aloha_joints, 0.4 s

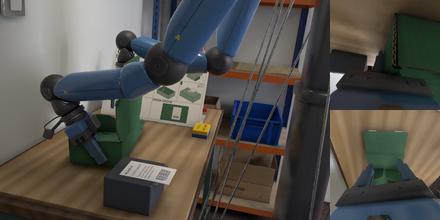R joints -6 8 95 5 -104 -102, 480 -157 111, -2 8 -100, -95 -32 -1, 68. L joints -7 23 55 10 -112 -166, 427 139 45, -57 -9 -82, 12 -99 3, 13. Torso joints 785. Base. Camera 85 902 437, 21 -93 -28, -97 -24 7
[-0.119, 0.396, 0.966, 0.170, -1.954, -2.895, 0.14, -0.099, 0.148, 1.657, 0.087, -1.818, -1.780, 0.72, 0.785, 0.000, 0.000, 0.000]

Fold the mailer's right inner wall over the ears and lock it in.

[-0.037, 0.293, 1.137, 0.189, -2.010, -2.955, 0.04, -0.027, 0.118, 1.667, 0.048, -1.797, -2.161, 0.72, 0.786, 0.000, 0.000, 0.000]
